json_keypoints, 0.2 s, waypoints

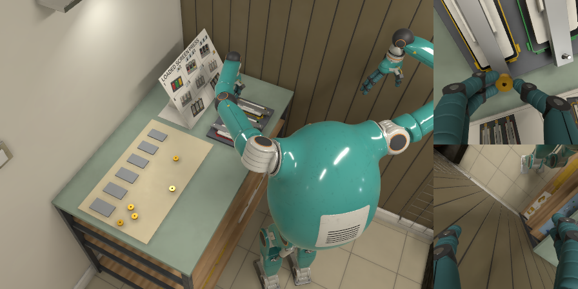R 267 -350 1153, 0 0 -100, 0 100 0, 126, tips 0 -75 146, 12 74 147, -12 74 147. L 634 165 862, 0 0 -100, -39 92 0, 19, tips 0 19 146, 12 -18 147, -12 -18 147. Base. Camera -711 571 2262, 60 -15 -79, -23 -97 0
{"right": {"points": [267.3, -349.7, 1272.9, 267.4, -422.8, 1153.0, 267.3, -276.7, 1152.8], "thumb": [0.0, -74.9, 145.6], "index": [11.5, 73.6, 146.7], "middle": [-11.5, 73.6, 146.7]}, "left": {"points": [633.6, 165.0, 982.5, 626.2, 182.7, 862.4, 641.6, 146.3, 862.6], "thumb": [0.0, 18.8, 145.7], "index": [11.5, -17.5, 146.8], "middle": [-11.5, -17.9, 146.9]}, "base": [0.0, 0.0, 0.000]}

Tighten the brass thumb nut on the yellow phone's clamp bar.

{"right": {"points": [267.3, -350.0, 1273.0, 267.3, -423.1, 1153.1, 267.3, -277.0, 1153.0]}, "left": {"points": [634.6, 165.1, 982.5, 635.8, 176.4, 862.4, 633.4, 152.7, 862.5], "thumb": [0.0, 17.8, 145.7], "index": [11.5, -16.5, 146.8], "middle": [-11.5, -16.9, 146.9]}}
